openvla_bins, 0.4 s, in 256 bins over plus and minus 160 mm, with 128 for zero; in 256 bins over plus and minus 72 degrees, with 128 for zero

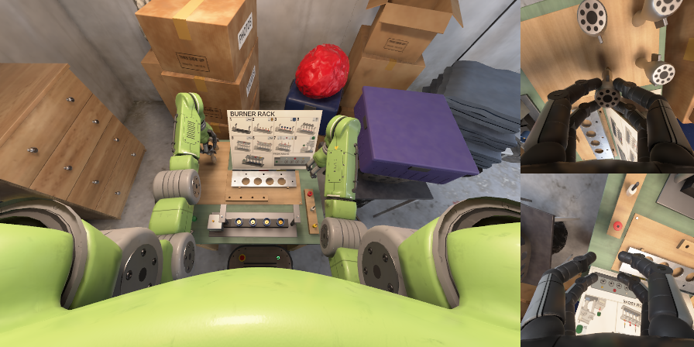R 247 -12 742, 0 47 88, -94 31 -17, 30, tips 18 -23 147, 18 23 146, -18 23 146, -18 -23 147. L -242 -119 822, 1 46 89, 25 -86 44, 14, tips 19 15 145, 18 -15 145, -18 -15 145, -18 16 145. Base. Head 0 62. Camera 804, 0 -47 -88

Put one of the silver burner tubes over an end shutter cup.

128 128 128 128 128 128 61 128 128 128 128 128 128 128 128 128 128 128 128 170 153 86 128 126 125 0 128 128 128 128 128 128 128 128 128 128 128 128 128 128 128 128 128
